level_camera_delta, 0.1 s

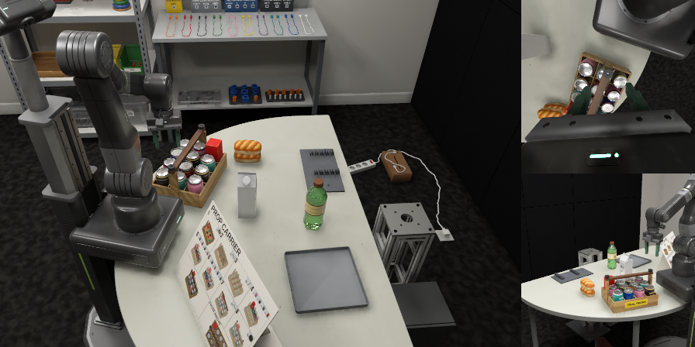R -306 895 1191, 0 100 0, -99 0 -17, 61. Base. Camera 1184, 1 65 76, 100 -2 0

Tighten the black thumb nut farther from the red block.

done
